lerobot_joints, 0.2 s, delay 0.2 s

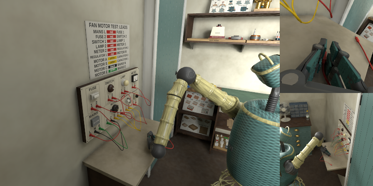R joints 127 -9 37 103 -83 -102 -22, 698 -63 809, 29 -91 -28, -95 -30 0, 11. Torso joints 421. Base. Camera 617 922 1500, 15 -93 -34, -99 -17 2
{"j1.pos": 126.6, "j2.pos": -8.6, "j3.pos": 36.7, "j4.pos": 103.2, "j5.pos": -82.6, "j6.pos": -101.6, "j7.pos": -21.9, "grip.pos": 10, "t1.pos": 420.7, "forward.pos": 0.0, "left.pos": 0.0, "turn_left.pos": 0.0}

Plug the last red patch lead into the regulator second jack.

{"j1.pos": 133.4, "j2.pos": -5.8, "j3.pos": 36.6, "j4.pos": 110.2, "j5.pos": -83.3, "j6.pos": -98.8, "j7.pos": -22.8, "grip.pos": 0, "t1.pos": 420.3, "forward.pos": 0.1, "left.pos": 0.0, "turn_left.pos": 0.0}
